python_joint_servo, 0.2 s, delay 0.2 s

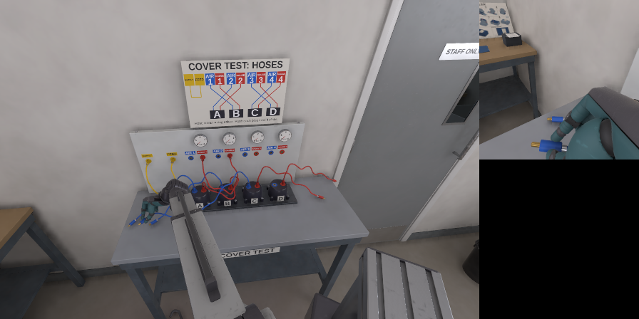R joints 40 82 91 46 -61 -24, 625 -278 955, 16 54 -82, 94 -33 -3, 0, tips 13 36 122, 17 57 121, 7 32 70, -7 29 63, -17 29 68. Torso joints 699. Base. Head -64 35. Camera -8 90 1696, 35 -74 -58, -90 -43 0
arm.servo_j([0.694, 1.424, 0.091, 0.797, -1.071, -0.416])
arm.gripper.move(0.000)
arm.move_thumb(0.013, 0.036, 0.122)
arm.move_index(0.017, 0.057, 0.121)
arm.move_middle(0.007, 0.032, 0.070)
arm.move_ring(-0.007, 0.029, 0.063)
arm.move_little(-0.017, 0.029, 0.068)
torso.move(0.699)
base.move(0.000, 0.000, 0.000)
head.move(-1.123, 0.615)

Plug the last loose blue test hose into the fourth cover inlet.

arm.servo_j([0.680, 1.436, 0.107, 0.816, -1.137, -0.472])
arm.move_thumb(0.019, 0.063, 0.109)
arm.move_index(0.021, 0.034, 0.112)
arm.move_middle(0.007, 0.033, 0.071)
arm.move_ring(-0.008, 0.029, 0.064)
arm.move_little(-0.015, 0.029, 0.068)
